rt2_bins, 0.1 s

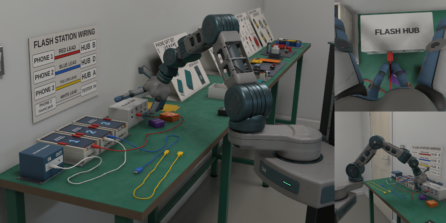R 308 -608 62, 30 -39 -87, -93 7 -35, 126, tips 0 -126 136, 128 0 134, 0 18 158, -18 0 157. Base. Camera 1118 1113 645, -45 -84 -29, -89 46 3

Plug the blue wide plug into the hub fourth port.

0 127 137 136 128 128 135 56 128 128 128 128 128 128 128 128 128 128 128 128 128 128 128
